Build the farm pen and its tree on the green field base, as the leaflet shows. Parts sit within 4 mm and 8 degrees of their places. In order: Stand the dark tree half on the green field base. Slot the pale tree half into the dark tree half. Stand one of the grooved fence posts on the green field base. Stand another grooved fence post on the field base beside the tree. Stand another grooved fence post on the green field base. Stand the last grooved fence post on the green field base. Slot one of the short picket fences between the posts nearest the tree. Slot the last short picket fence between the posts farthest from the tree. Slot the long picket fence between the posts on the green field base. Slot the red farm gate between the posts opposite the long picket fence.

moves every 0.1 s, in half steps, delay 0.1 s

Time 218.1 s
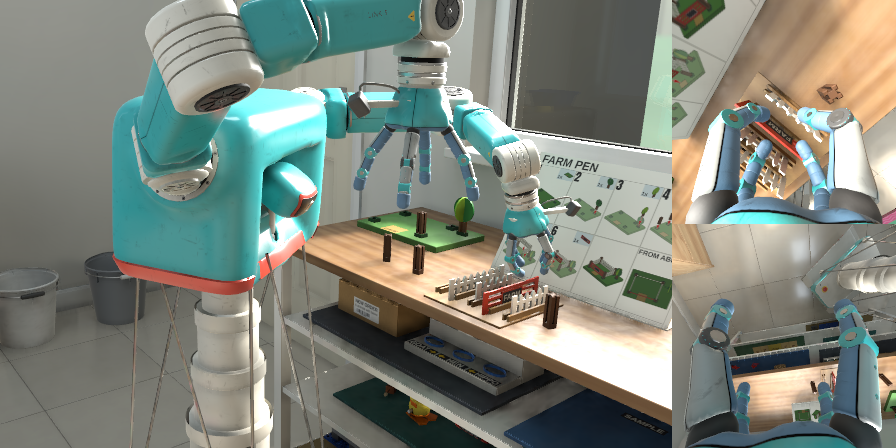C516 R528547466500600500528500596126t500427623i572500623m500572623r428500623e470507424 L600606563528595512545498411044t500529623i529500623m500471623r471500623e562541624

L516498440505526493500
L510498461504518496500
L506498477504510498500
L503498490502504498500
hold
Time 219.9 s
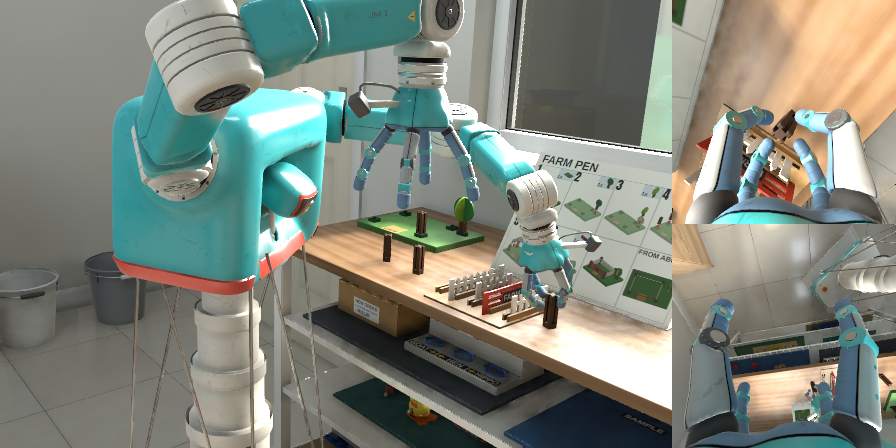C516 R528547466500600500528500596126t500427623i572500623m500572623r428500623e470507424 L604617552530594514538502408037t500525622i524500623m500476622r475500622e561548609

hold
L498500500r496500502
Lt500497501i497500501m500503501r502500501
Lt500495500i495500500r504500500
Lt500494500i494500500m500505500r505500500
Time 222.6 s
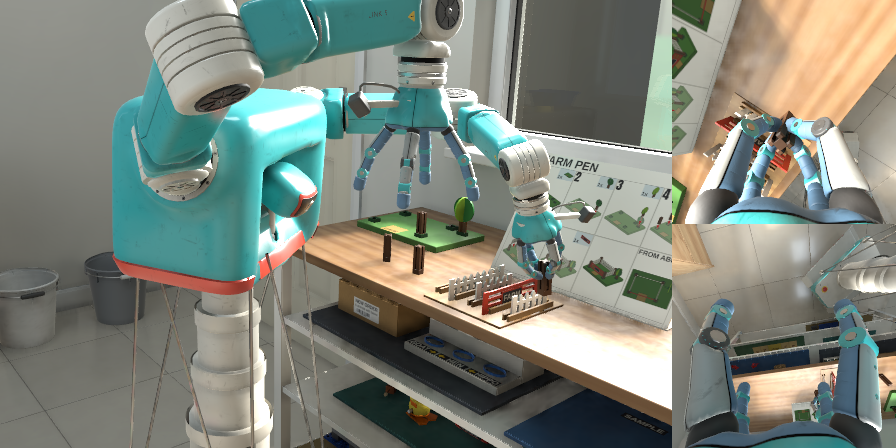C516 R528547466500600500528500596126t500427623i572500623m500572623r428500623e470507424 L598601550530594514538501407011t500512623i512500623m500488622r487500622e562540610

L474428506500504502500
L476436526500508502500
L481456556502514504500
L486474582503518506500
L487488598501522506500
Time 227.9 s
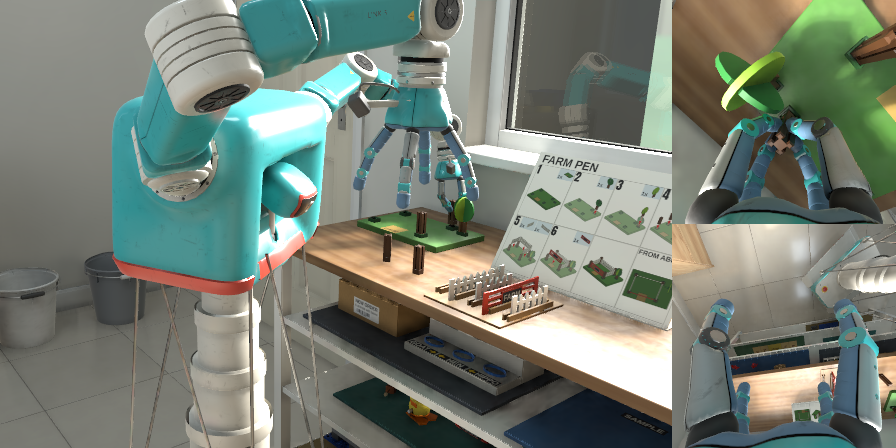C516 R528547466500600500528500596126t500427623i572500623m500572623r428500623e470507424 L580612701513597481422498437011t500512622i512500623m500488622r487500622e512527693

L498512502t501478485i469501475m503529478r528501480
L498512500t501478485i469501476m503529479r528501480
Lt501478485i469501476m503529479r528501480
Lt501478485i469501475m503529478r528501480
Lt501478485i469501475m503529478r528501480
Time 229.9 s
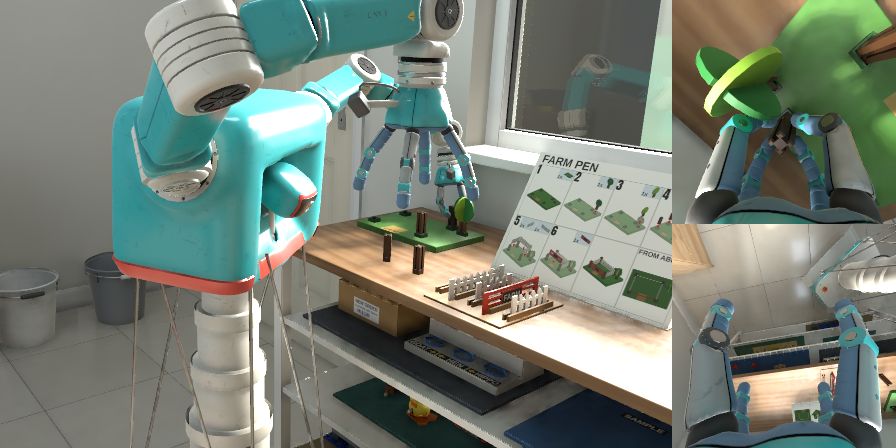C516 R528547466500600500528500596126t500427623i572500623m500572623r428500623e470507424 L580615701513597481422498437028t500521623i520500623m500480623r480500623e513528693

hold
L498490502
L496478504
L495460507
L493446509
L495436507
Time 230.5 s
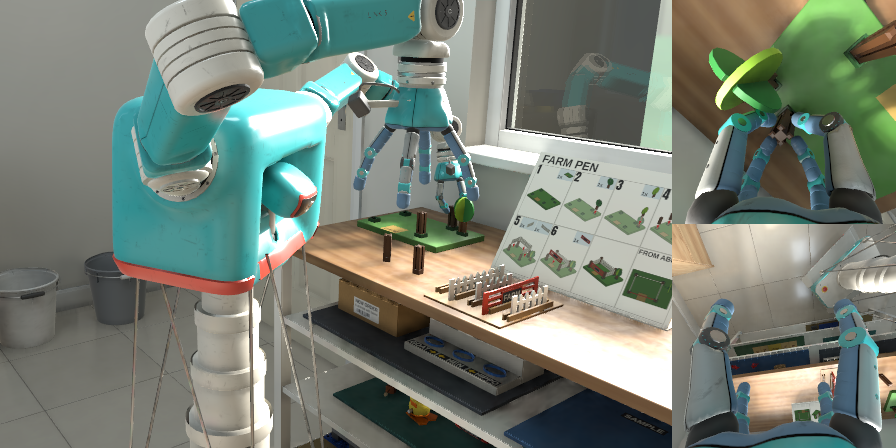C516 R528547466500600500528500596126t500427623i572500623m500572623r428500623e470507424 L579609702513597481422498437028t500521623i520500623m500479623r479500623e510525694

L496432500
L499438492
L503450490
L503464492
L501478494
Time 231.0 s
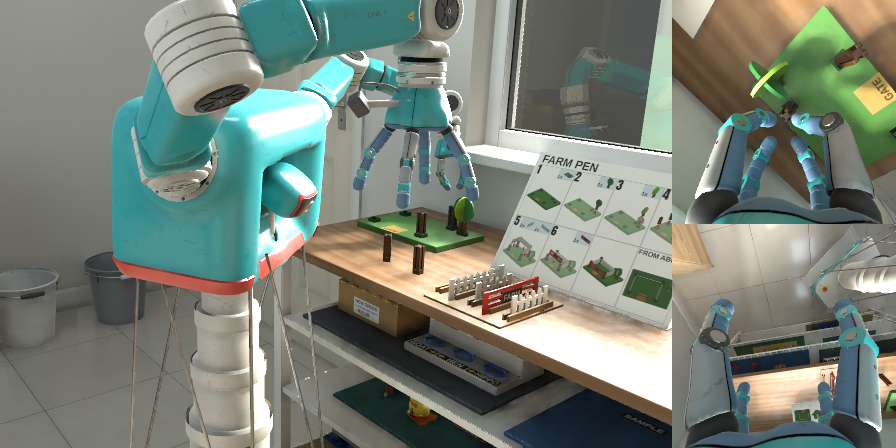C516 R528547466500600500528500596126t500427623i572500623m500572623r428500623e470507424 L579595702513597481422498437028t500521623i520500623m500479623r479500623e506522694

L500490498
hold
hold
hold
B500500504
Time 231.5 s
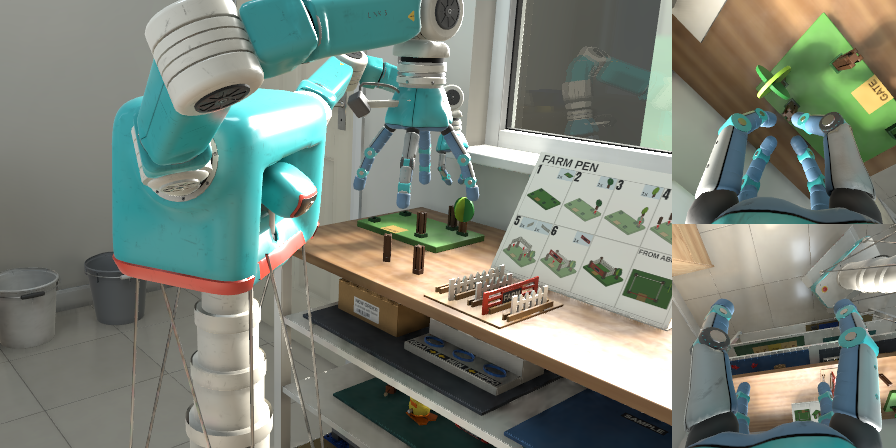C516 R528547466500600500528500596126t500427623i572500623m500572623r428500623e470507424 L580593701513597481422498437028t500521623i520500623m500479623r479500623e505522694

B501500517
B502500536
L494496505 B502501552
R502498504 B502502560
L498498500 B502504561
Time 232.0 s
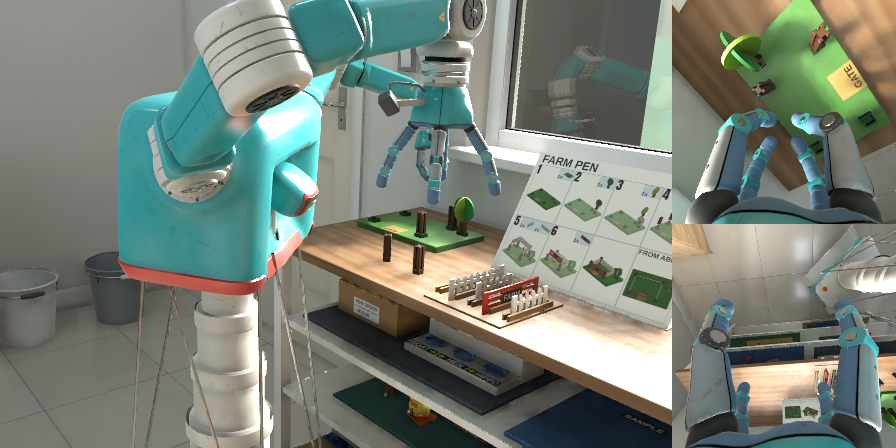C516 R540546476500600500515500599126t500427623i572500623m500572623r428500623e488507427 L559593716515597483431498427028t500521623i520500623m500479623r479500623e487521699

B502506553
B502507539
R500498498 L502498500 B501509522
hold
R496498496 L502498496
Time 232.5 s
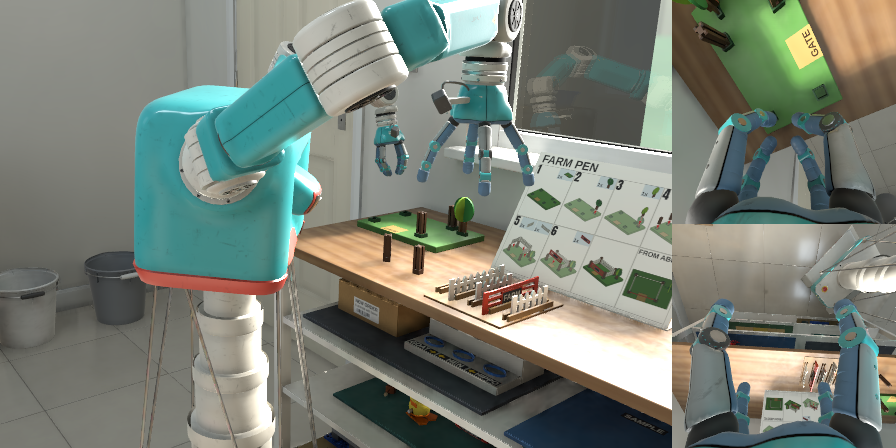C516 R551547486500600500503500600126t500427623i572500623m500572623r428500623e505507431 L541593726517597485441498419028t500521623i520500623m500479623r479500623e470521700

L498496498
hold
hold
hold
R498496500
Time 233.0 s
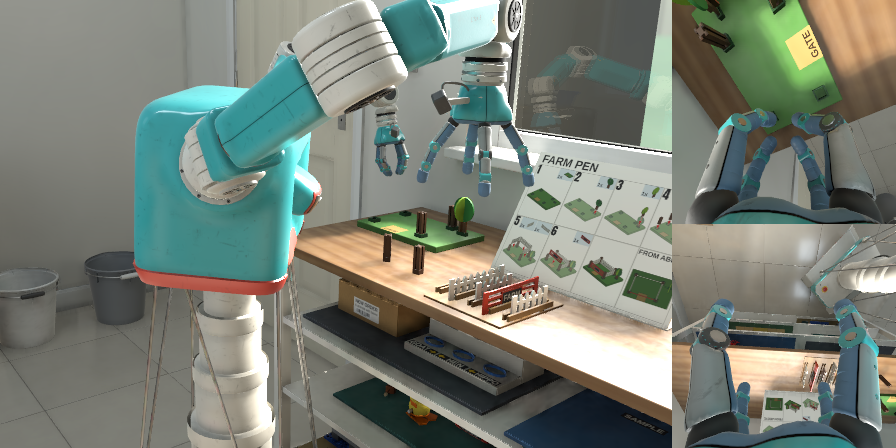C516 R551547486500600500503500600126t500427623i572500623m500572623r428500623e505507431 L541593726517597485441498419028t500521623i520500623m500479623r479500623e470521700

hold
L500498500
hold
L499498494t500507500i507500500m500493500r493500500 B500500500
L500500482
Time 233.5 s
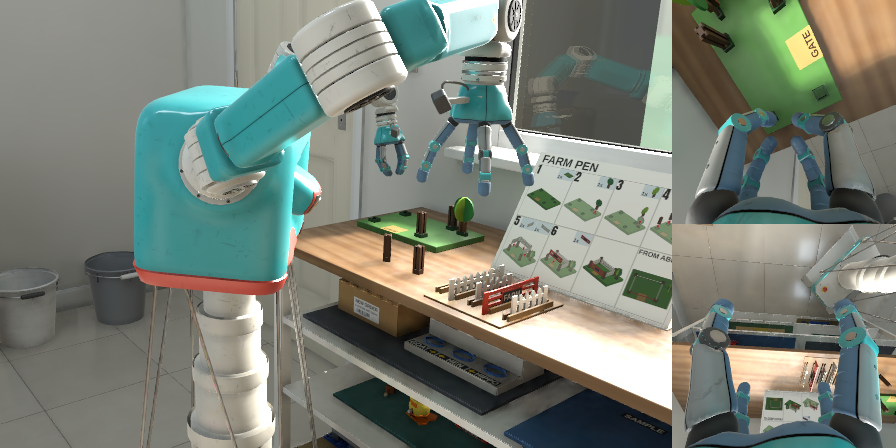C516 R550546486500600500503500600126t500427623i572500623m500572623r428500623e505507431 L541593726517597485441498419028t500521623i520500623m500479623r479500623e470521700

L502504460502500502500
L502508434502502504500
L504510413504502504500
L506512399504500504500i501500500
L506514393504500504500
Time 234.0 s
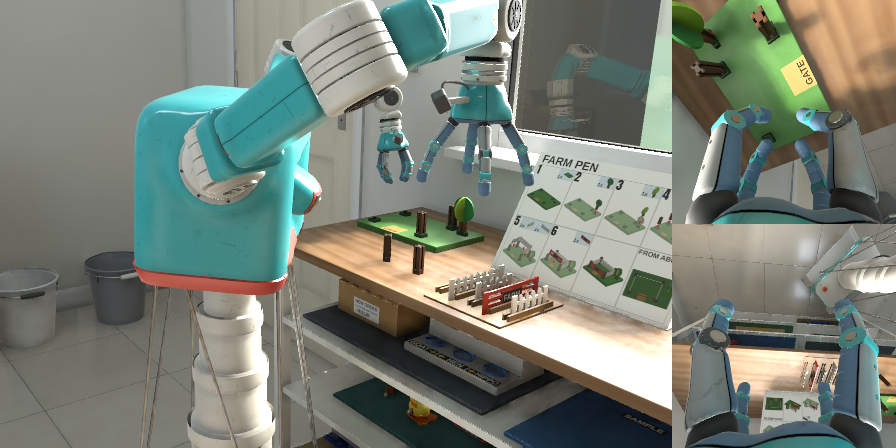C516 R551546486500600500503500600126t500427623i572500623m500572623r428500623e505507431 L542596707514598488440499420042t500528623i527500623m500472623r473500623e468519700

L506514391505502506500
L506514393503502506500
L508514393503500506500
L506514391504500504500
L506514391504502504500
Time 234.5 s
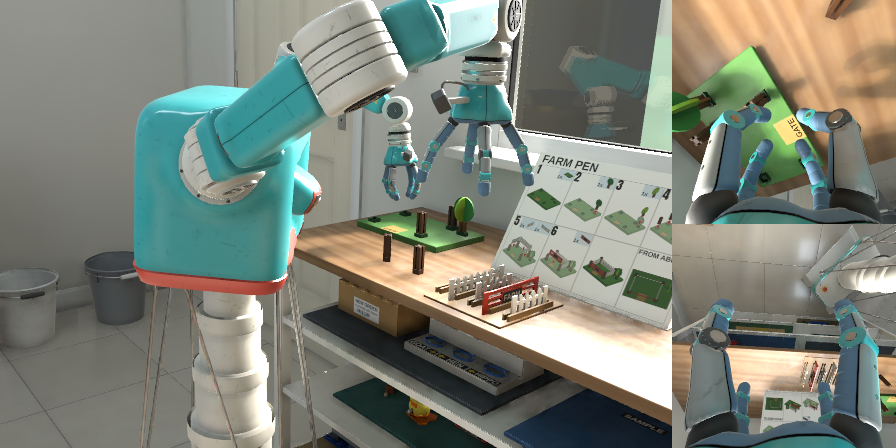C516 R551547486500600500503500600126t500427623i572500623m500572623r428500623e505507431 L544600678509599492440499420042t500528623i528500623m500472623r473500623e474522700

L506514391503502506500
L506514393503500506500
L508514393505500506500e581532488
L508514393505500506500
L506514393504500504500
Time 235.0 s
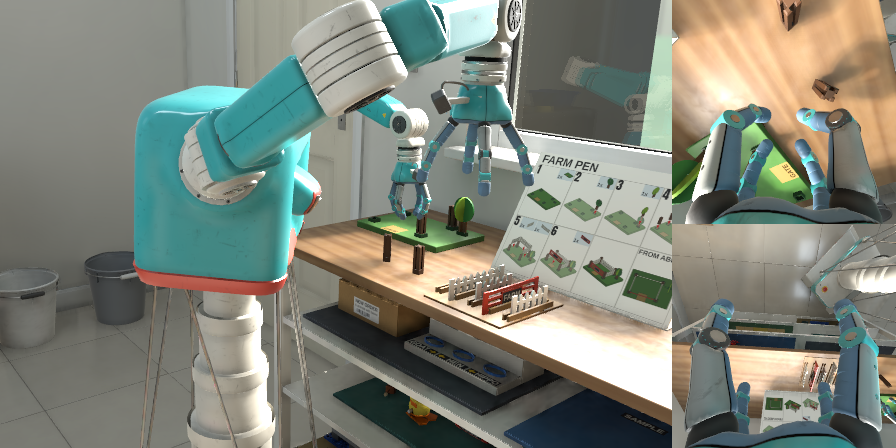C516 R550547486500600500503500600126t500427623i572500623m500572623r428500623e505507431 L547605651505600496439500421042t500528623i528500623m500472623r473500623e490529700

L504514395502500504500
L505512407502502504500
L505510421502502504500
L502506442502500504500
L501504464
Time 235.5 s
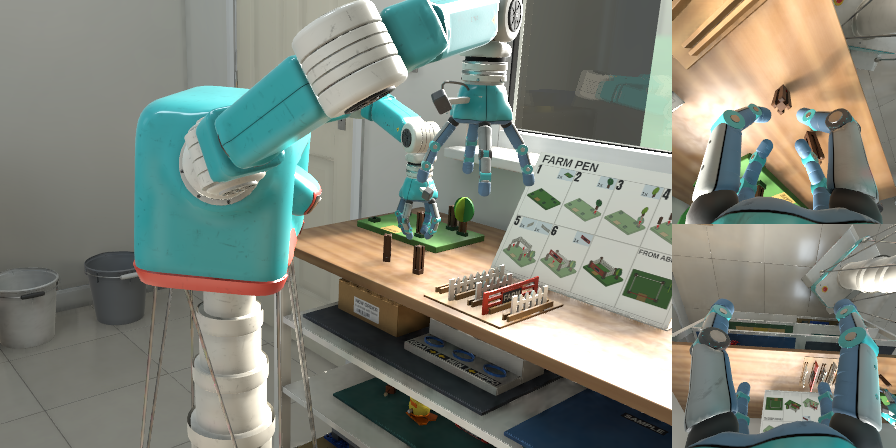C516 R551547486500600500503500600126t500427623i572500623m500572623r428500623e505507431 L549609625500600500438500422042t500528623i528500623m500472623r473500623e516540688

L500500482
L499498492
hold
L498498500
hold
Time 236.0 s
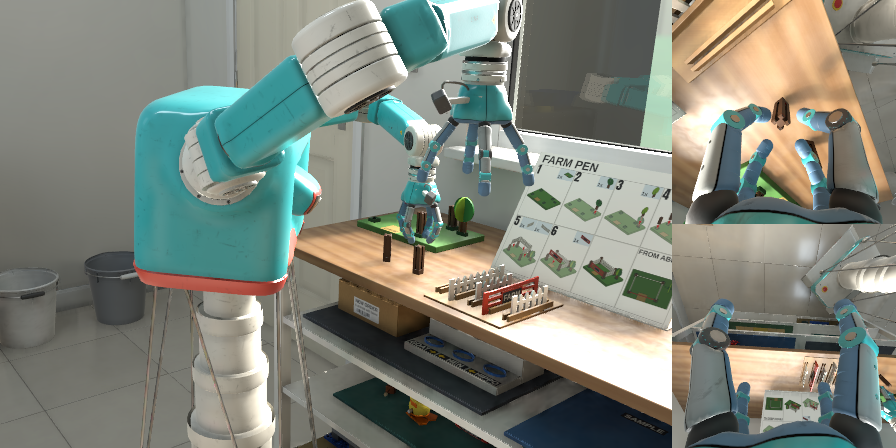C516 R551547486500600500503500600126t500427623i572500623m500572623r428500623e505507431 L549609623500600500438500421042t500528623i528500623m500472623r473500623e518541686

hold
hold
hold
L498502502500504500500
L500508502502506500500
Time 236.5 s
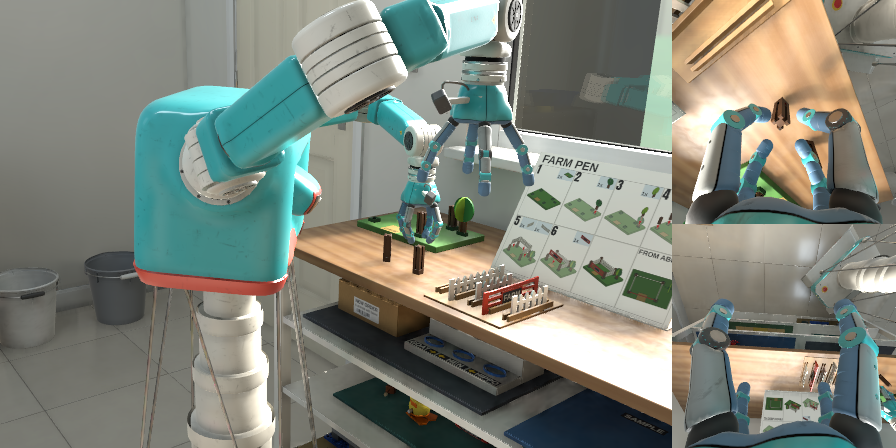C516 R551547486500600500503500600126t500427623i572500623m500572623r428500623e505507431 L549610623500600500437500422042t500528623i528500623m500472623r473500623e518541687

L502518504502510502500
L502524504502512502500t500496500i495500500m500504500r505500500
L502530504502508500500t500495500m500505500
L500532502500504500500t500497500i495500499m500504499r505500499e504510498
L498524500t500490496i485500494m500515494r516500494
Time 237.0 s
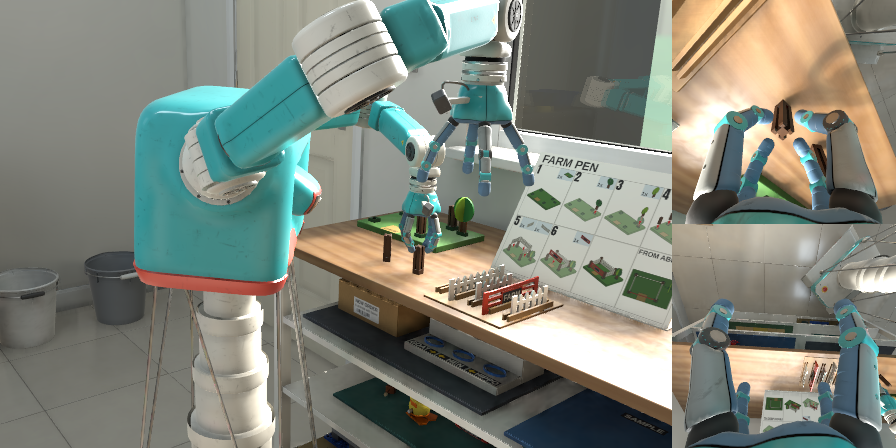C516 R551546486500600500503500600126t500427623i572500623m500572623r428500623e505507431 L549617624499600501432500427034t500524623i524500623m500476623r477500623e519545686

L498514500t500497499i494500498m500505498r506500498
Lt500492497i489500495m500511496r511500495
L500500500t500504502i507500503m500494503r493500503
Lt500501502i502500503m500498503r498500503
L498498500t500500502i506500503m500498503r494500503
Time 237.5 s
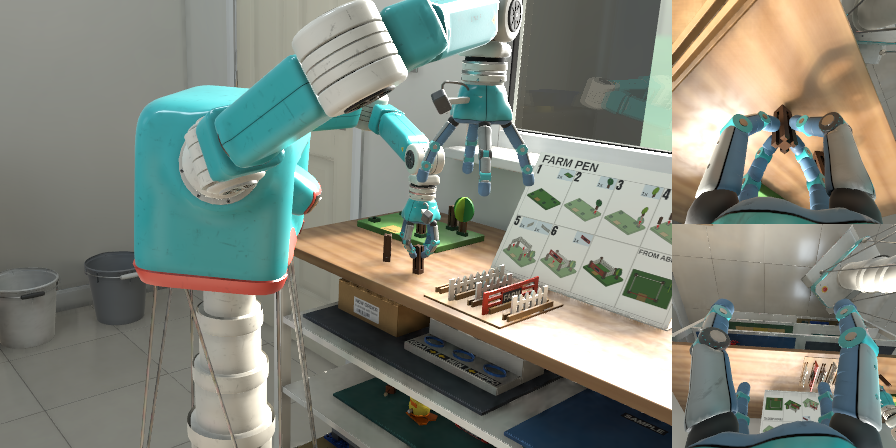C516 R551547486500600500503500600126t500427623i572500623m500572623r428500623e505507431 L550619624499600501431500427025t500520622i518500622m500482622r482500622e519546685

Lt500497501m500502501
Lt500496500m500504500
Lt500495500m500504500
Lt500495500m500504500
Lt500496500m500504500
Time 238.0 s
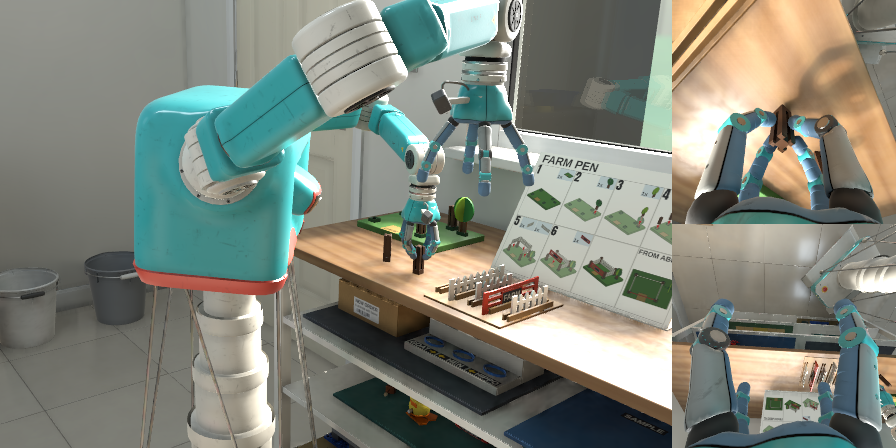C516 R551547486500600500503500600126t500427623i572500623m500572623r428500623e505507431 L549619624499600501432500427016t500514623i521500623m500485623r480500623e519546685

Lt500497498i495500498m500505497r505500498
Lt500489493i482500491m500518489r518500491
Lt500481487i472500483m500528480r528500483
Lt500478486i473500483m500529479r527500482
Lt500485491i485500492m500522487r515500492
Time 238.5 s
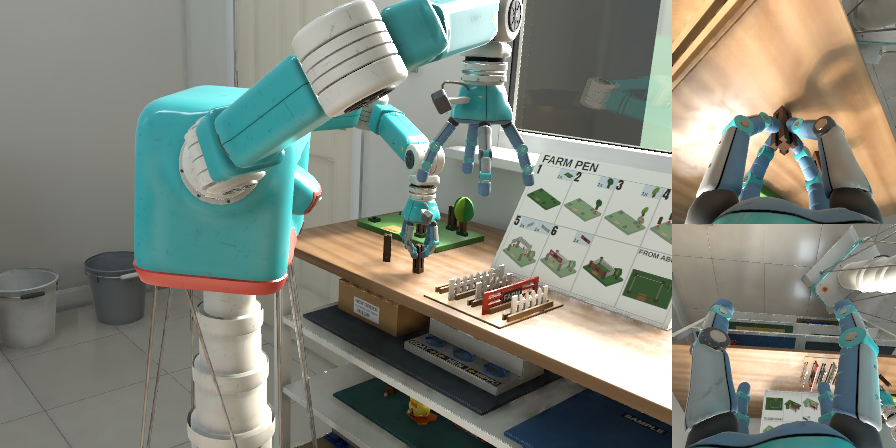C516 R551547486500600500503500600126t500427623i572500623m500572623r428500623e505507431 L549619624499600501432500427011t500512622i513500619m500488621r488500619e519546685

Lt500486492i487500493m500520488r514500492
Li487500493
hold
hold
L498484500
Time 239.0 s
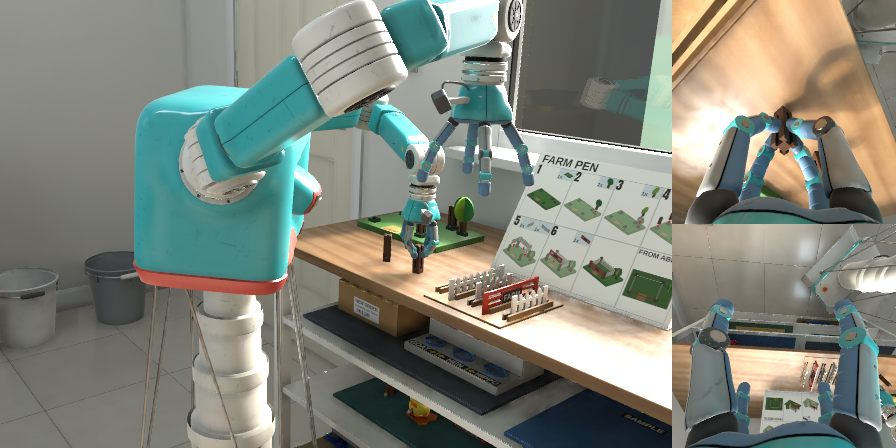C516 R551547486500600500503500600126t500427623i572500623m500572623r428500623e505507431 L549619624499600501432500427012t500512622i513500620m500488622r488500620e519546685

L498472504
L496462518500492498500
L491460537500482500500
L486472564500472500500
L480486588500462500500
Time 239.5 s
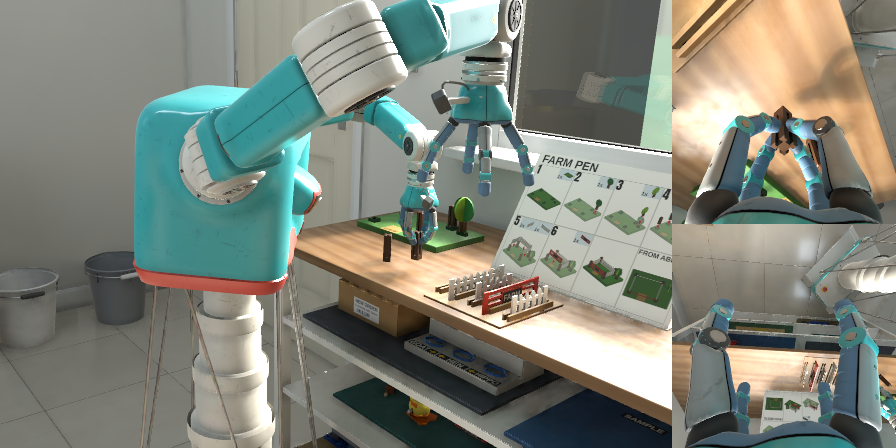C516 R551547486500600500503500600126t500427623i572500623m500572623r428500623e505507431 L548612632499600501441500419012t500512622i513500620m500488622r488500620e512540691

L477492601498456500500
L478494603498454500500m499520487r515500491
L478494607500452500500m499520487
L476494607500452500500i487500493m498520488
L476494605500452500500m498520488
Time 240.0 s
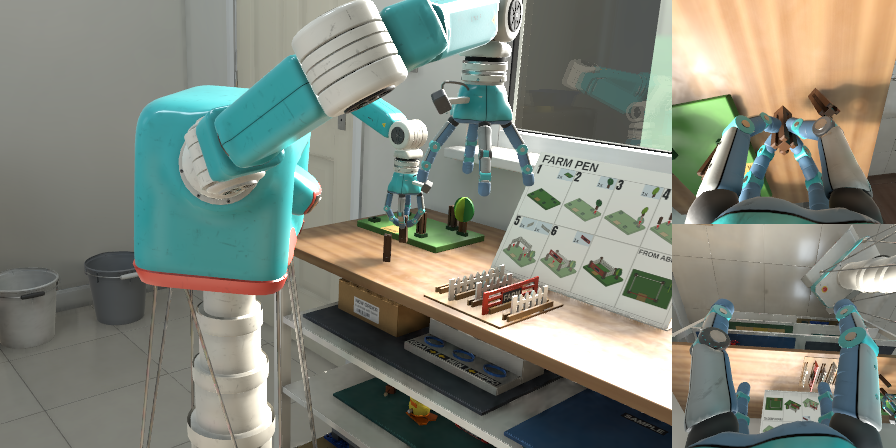C516 R551547486500600500503500600126t500427623i572500623m500572623r428500623e505507431 L541610660500600499481499402012t500512622i513500620m500488622r488500620e488530700

L476492607500452500500m498520488
L478492607498454502500m498520488
L478494607498454502500m498520488
L478494605500454500500m498520488
L478494607500452500500m498520488
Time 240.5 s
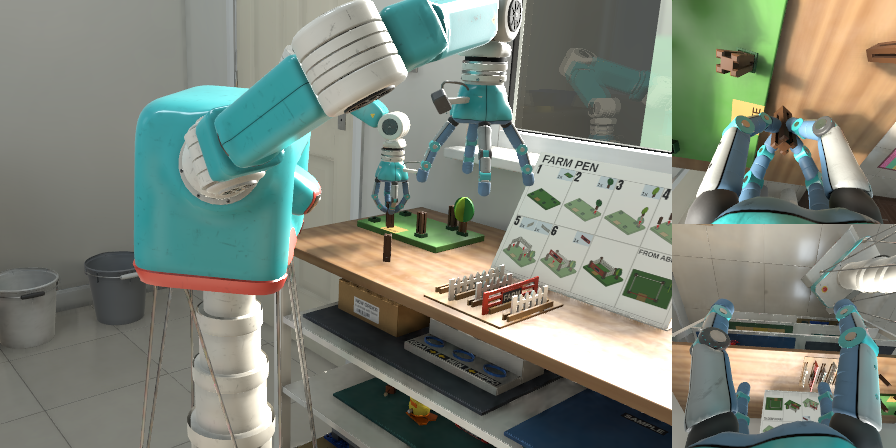C516 R551547486500600500503500600126t500427623i572500623m500572623r428500623e505507431 L536609686499600498521498402012t500512622i513500620m500488622r488500620e474523701

L478494603500454502500m498520488
L477494601500456502500m498520488
L480494586500462500500m498520488
L484494568500470500500m498520488
L490496545500480500500m497520488
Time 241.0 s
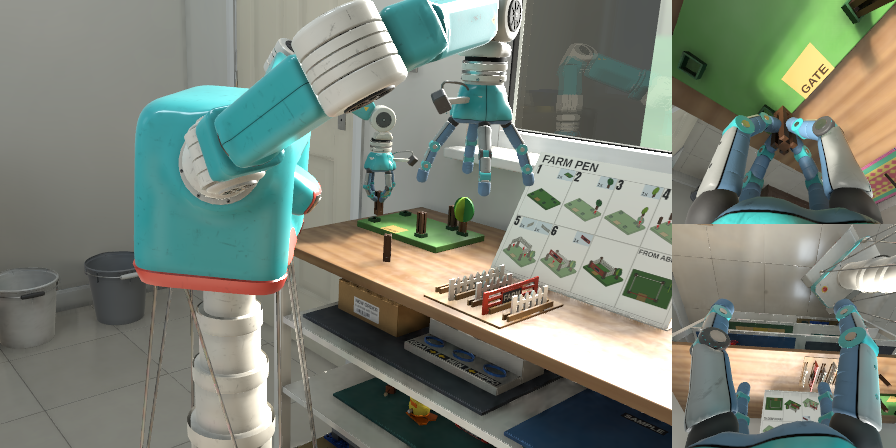C516 R550546486500600500503500600126t500427623i572500623m500572623r428500623e505507431 L530608713500600497559498419012t500512622i513500620m500488622r488500620e468520700

L493498527500488500500m497520488
L497498512i488501494m497520488
L498496504i488501494m497520488
L500496500500500500500t499486491m497520487r516501490
Lt499486491i487501493m497520488r516501490
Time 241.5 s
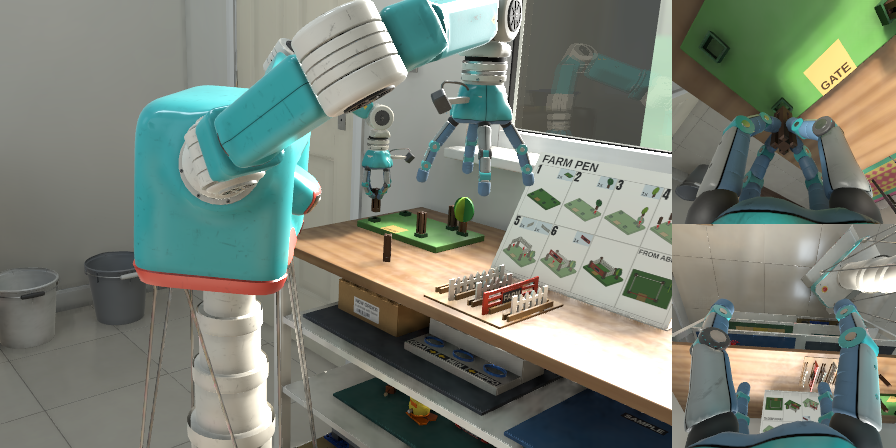C516 R550547486500600500503500600126t500427623i572500623m500572623r428500623e505507431 L529608717500600497564498423012t500512622i513500620m500488622r488500619e468520700

Lt499486491i487501493m497520488r516501490
Lt499486492m497520488
Lt499486492m497520488
Lt499486492m497520488
Lt499486492m497520488
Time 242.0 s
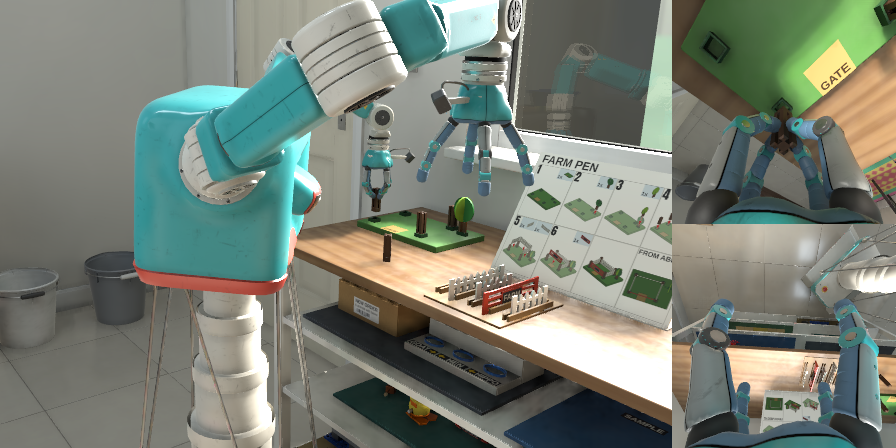C516 R550547486500600500503500600126t500427623i572500623m500572623r428500623e505507431 L529608717500600497564498423012t500512622i513500620m500488622r488500619e468520700

Lt499486492m497520488
L498500500t499486491i487501493m496520488r516501490
L496506500t499486491i488501493m496520488r516501490
L496514500t499486491i488501493m496520488r516501490
L496518500t499486492i488501494m496520488r516501490
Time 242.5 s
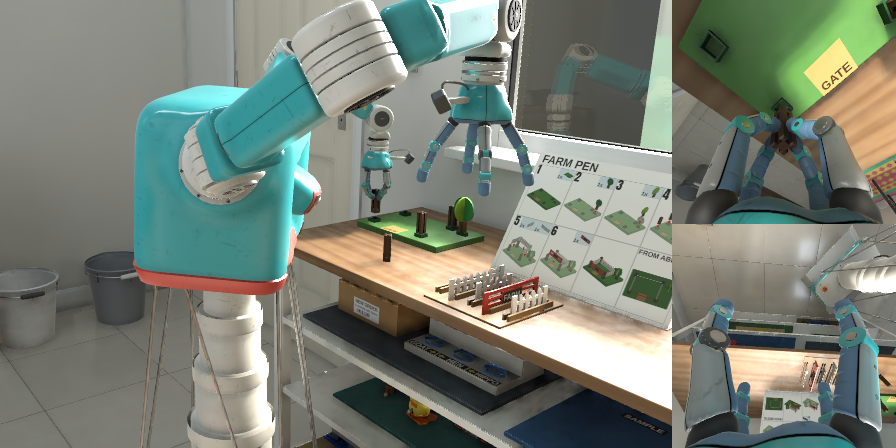C516 R550546486500600500503500600126t500427623i572500623m500572623r428500623e505507431 L529609717500600497564498423012t500512622i513500620m500487622r488500619e469520700

L498516500502500502500t499486492i488501494m496520488r516501490
L498514500t499486492i488501494m496520488r516501490
L498514500t499486492i488501494m496520488r516501490
L498512500t499486492i488501494m496520488r516501490
L498510500t499485492i488501494m496520488r516501490
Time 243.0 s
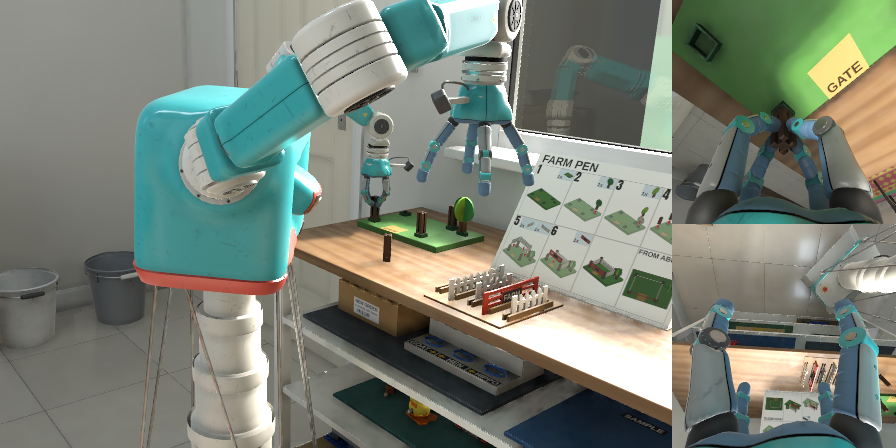C516 R550547486500600500503500600126t500427623i572500623m500572623r428500623e505507431 L528614717499600498564499423012t500512622i514500621m500488622r488500619e470522701

Lt499485492i488501494m496520488r516501490
Lt499485491i488501494m496520488r516501490
Lt499485491i488501494m496520488r516501490
Lt499485491i488501494m496520488r516501490
Lt499485491i488501494m496520488r516501490
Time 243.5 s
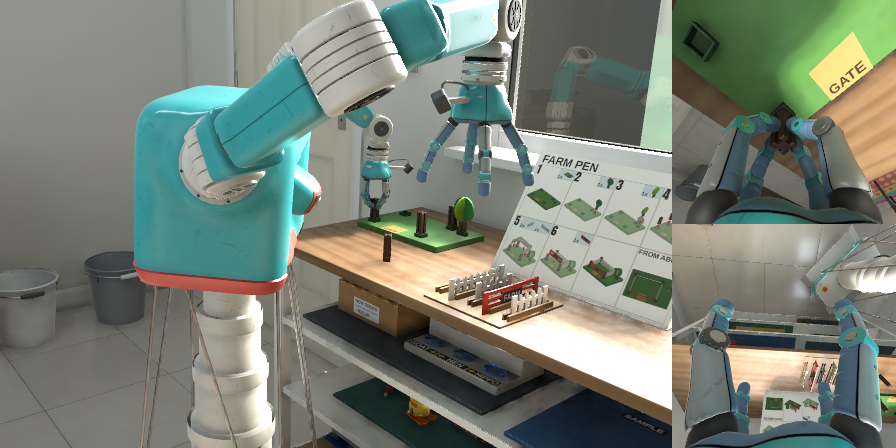C516 R550547486500600500503500600126t500427623i572500623m500572623r428500623e505507431 L528615717499600498564499423012t500512622i514500621m500487622r488500619e470522701

Lt499485491i488501494m496520488r517501490
Lt499485491i488501494m496520488r517501490
Lt499485491i488501494m496520488r517501489
Lt499489494i491501496m498515492r513501493
Lt500496498i497500499m499505498r505500498
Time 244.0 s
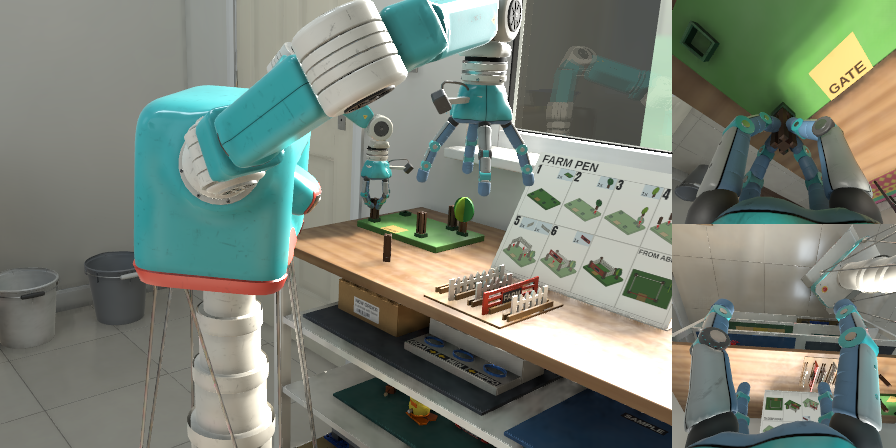C516 R550547486500600500503500600126t500427623i572500623m500572623r428500623e505507431 L528615717499600498564499423012t500512622i514500621m500487622r488500619e470522701

Lt500501500i501500500m500499500r499500500
Lt500502500i502500500m500498500r498500500
L500500500t500503500i503500500m500497500r497500500
Li503500500
Lt500502500i502500500r498500500
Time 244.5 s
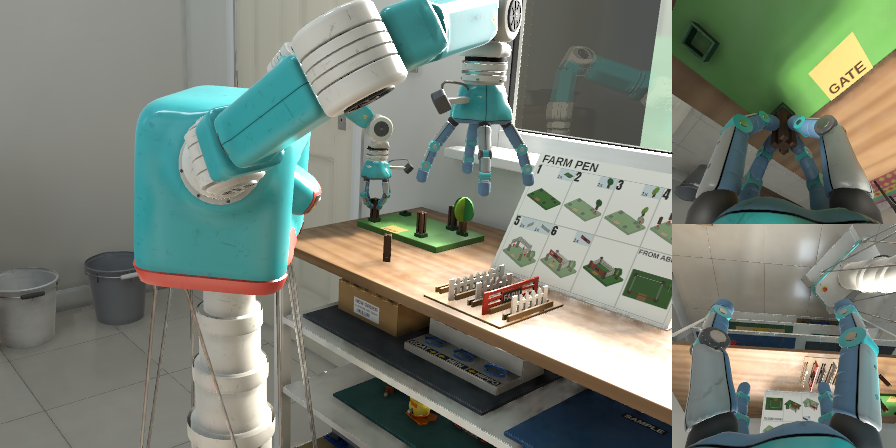C516 R550547486500600500503500600126t500427623i572500623m500572623r428500623e505507431 L528615717499600498564499423018t500515623i516500621m500484622r485500620e471522701

Lt500503500i501500501m500497500r498500501
L498496500t500504500i501500501m500497500r497500502
L500486500i502500501m500497500r497500502
L500472500i502500501m500497501r497500502
L500454498500498500500i502500501r497500501
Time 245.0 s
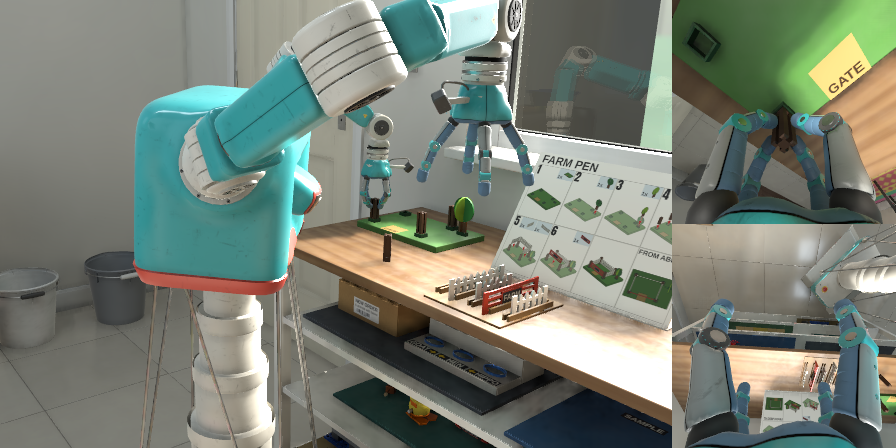C516 R551547486500600500503500600126t500427623i572500623m500572623r428500623e505507431 L528613717499600498564499423026t500520623i519500622m500481622r482500622e470521700

L499446494500496500500t500505501i506500501m500494501r493500501
L500458478498488500500t500508501i509500501m500492501r491500501
L500478458498478502500m500492500e488498499
L503492429499464506500m500495500r495500500
L505500409499454508500
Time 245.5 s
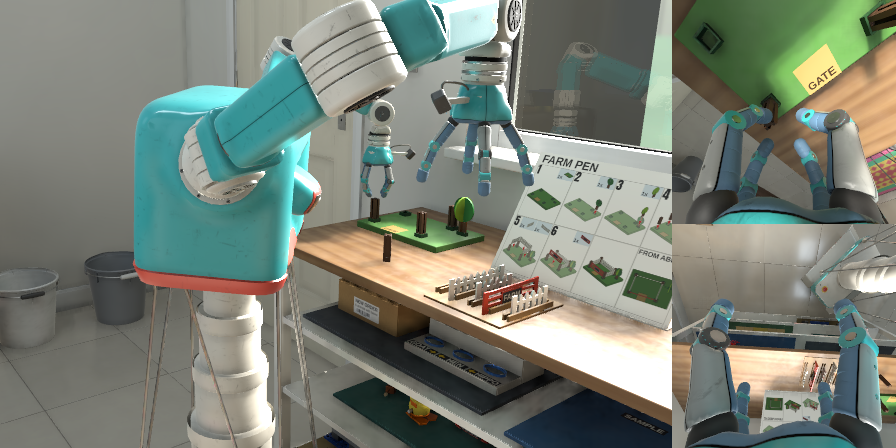C516 R550547486500600500503500600126t500427623i572500623m500572623r428500623e505507431 L529604707498600497576500435042t500528624i528500623m500472623r473500623e466519700

L504502397501448510500
L504502391501444510500
L504502393501442510500
L504502391501442510500
L504502391501444510500
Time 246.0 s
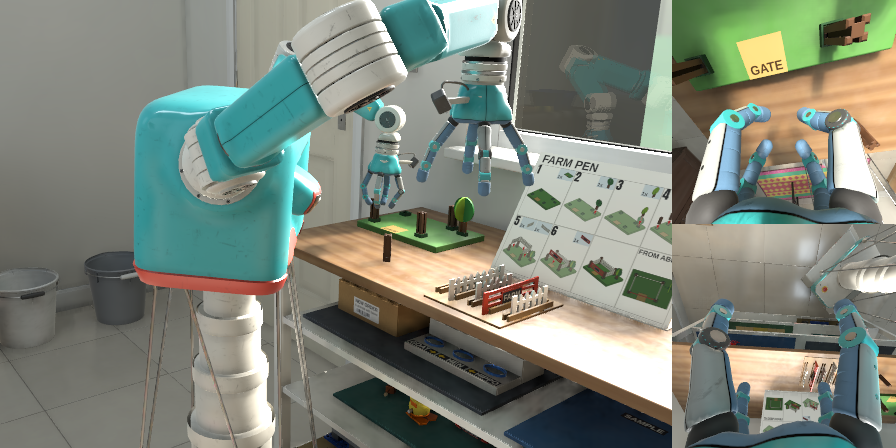C516 R550546486500600500503500600126t500427623i572500623m500572623r428500623e505507431 L531606679491599495598508480043t500528624i528500624m500472623r472500623e473522700

L504502393503444510500
L504502395503444512500
L504502399503446512500
L504502413505454510500
L502500432505464508500e553520489
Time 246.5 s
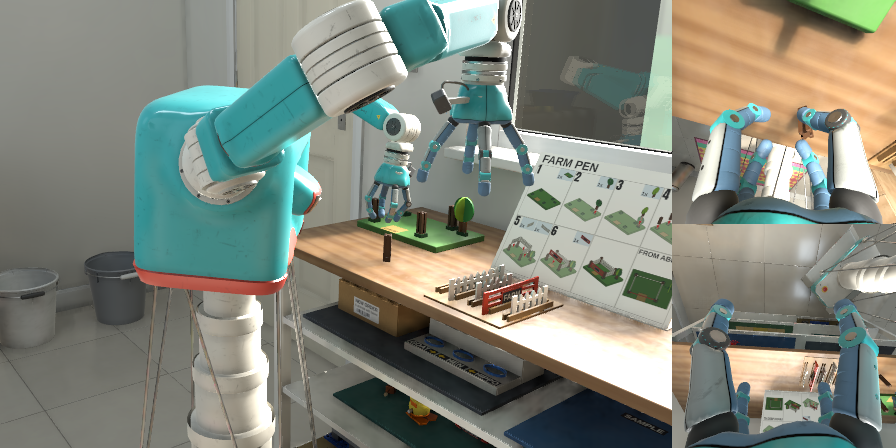C516 R551547486500600500503500600126t500427623i572500623m500572623r428500623e505507431 L532607653485599493596517524043t500528624i528500624m500472623r472500623e486529701

L500500454503474506500
L499498472500484502500
L499498486
L500498496500498500500
hold
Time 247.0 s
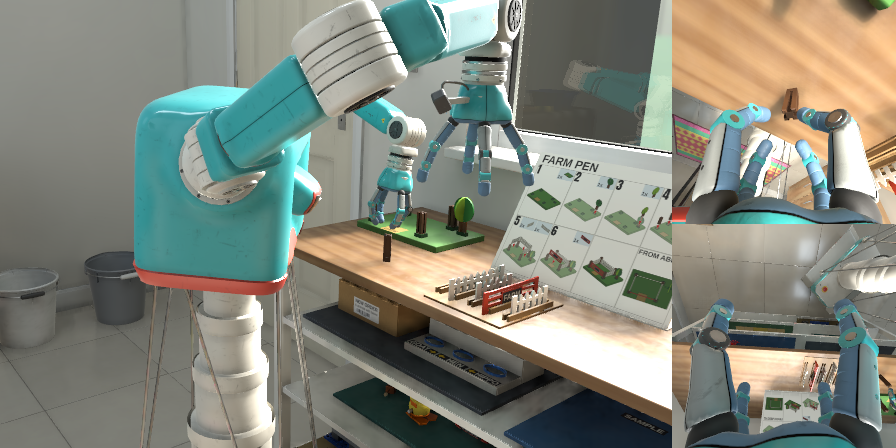C516 R550546486500600500503500600126t500427623i572500623m500572623r428500623e505507431 L532607644483598492590519540043t500528624i528500624m500472623r472500623e495533699

hold
hold
hold
hold
L498498500498506498500
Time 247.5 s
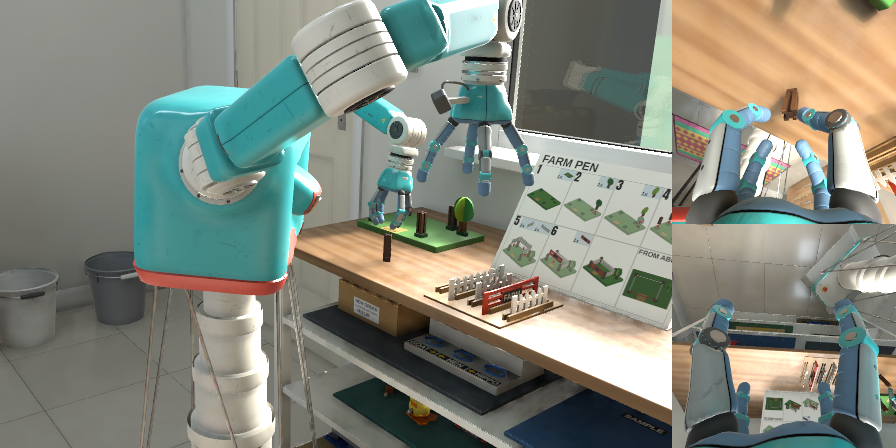C516 R550547486500600500503500600126t500427623i572500623m500572623r428500623e505507431 L533607644483598492590519540043t500528624i528500624m500472623r472500623e495533699

L500498500495512494500
L500500502491524491500
L500502504487536487500
L500502504484544483500
L500500502484546481500
